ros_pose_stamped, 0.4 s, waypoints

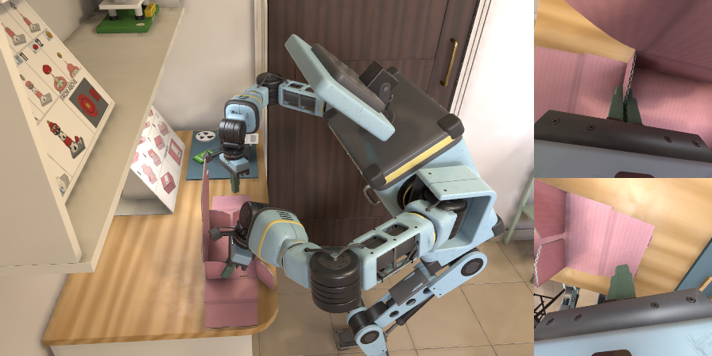R 485 -226 58, 1 8 -100, 35 -93 -7, 0. L 564 98 26, 42 -4 -91, -16 -99 -2, 3. Base. Camera 631 908 915, -18 -79 -58, -98 22 0
right_pose: {position: {x: 0.4851, y: -0.2257, z: 0.0575}, orientation: {x: -0.983, y: -0.178, z: -0.013, w: 0.037}}
right_gripper: {position: 0.0000}
left_pose: {position: {x: 0.5638, y: 0.0984, z: 0.0263}, orientation: {x: 0.974, y: -0.079, z: 0.215, w: 0.005}}
left_gripper: {position: 0.0028}
base: {forward: 0.0000, left: 0.0000, turn_left: 0.000}

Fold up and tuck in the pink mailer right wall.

right_pose: {position: {x: 0.4963, y: -0.2564, z: 0.0512}, orientation: {x: -0.999, y: -0.034, z: -0.006, w: 0.037}}
right_gripper: {position: 0.0002}
left_pose: {position: {x: 0.5635, y: 0.0983, z: 0.0184}, orientation: {x: 0.974, y: -0.083, z: 0.208, w: -0.007}}
left_gripper: {position: 0.0034}
base: {forward: -0.0001, left: 0.0000, turn_left: 0.000}
